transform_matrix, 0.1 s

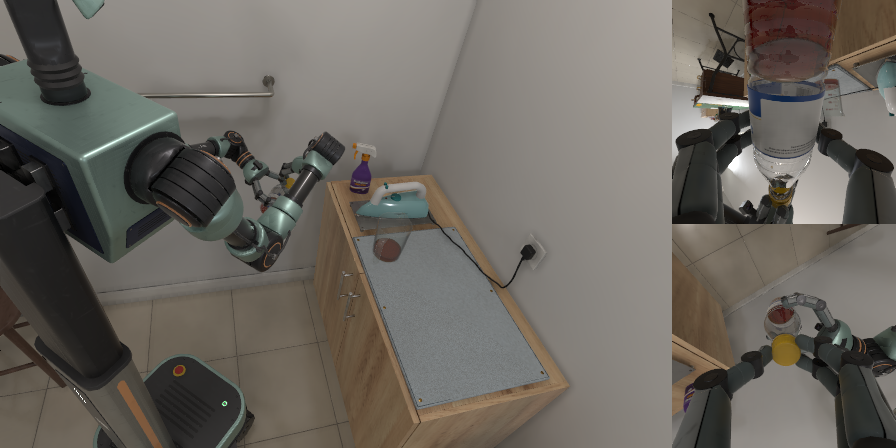R 559 -101 267, 14 54 -83, -42 79 45, 21, tips 0 -19 145, 12 19 146, -12 19 146. L 566 -49 175, -5 -90 -44, 100 -8 5, 52, tips 0 35 145, 12 -34 146, -12 -35 146. Camera -256 -635 1055, 65 29 -70, 51 -85 12
right matrix: -0.897 -0.422 0.136 0.559 -0.289 0.790 0.541 -0.101 -0.336 0.446 -0.830 0.267; gripper: 0.021; thumb: 0.000 -0.019 0.145; index: 0.012 0.019 0.146; middle: -0.012 0.019 0.146
left matrix: 0.084 0.995 -0.053 0.566 0.434 -0.085 -0.897 -0.049 -0.897 0.052 -0.439 0.175; gripper: 0.052; thumb: 0.000 0.035 0.145; index: 0.012 -0.034 0.146; middle: -0.012 -0.035 0.146

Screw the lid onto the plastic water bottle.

right matrix: -0.896 -0.422 0.137 0.559 -0.289 0.789 0.543 -0.101 -0.337 0.447 -0.829 0.268; gripper: 0.006; thumb: 0.000 0.009 0.131; index: 0.012 -0.005 0.135; middle: -0.012 -0.004 0.136
left matrix: 0.085 0.995 -0.054 0.566 0.433 -0.086 -0.897 -0.049 -0.897 0.053 -0.438 0.175; gripper: 0.038; thumb: 0.000 0.004 0.135; index: 0.012 -0.009 0.140; middle: -0.012 -0.010 0.140
